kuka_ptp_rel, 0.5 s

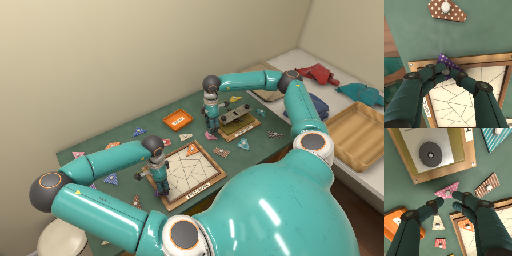R joints 105 66 -71 102 -85 89 73, 510 -183 61, -6 1 -100, -97 22 6, 15, tips 0 -16 145, 12 16 146, -12 16 146. L joints 118 69 -92 129 -85 74 75, 384 146 40, -5 1 -100, 99 -16 -5, 7, tips 0 12 144, 12 -13 146, -12 -12 146. Torso joints 373. Base. Camera -82 312 882, 57 -38 -73, -56 -83 -1

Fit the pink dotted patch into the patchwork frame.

L: PTP_REL {A1 3.34, A2 1.72, A3 3.06, A4 0.20, A5 5.47, A6 3.30, A7 -1.14}
L: GRIP(0.0)
L: SET_thumb({thumb_x 0.0, thumb_y -1.6, thumb_z -0.2})
L: SET_index({index_x 0.0, index_y 1.1, index_z -0.1})
L: SET_middle({middle_x 0.0, middle_y 1.3, middle_z -0.1})
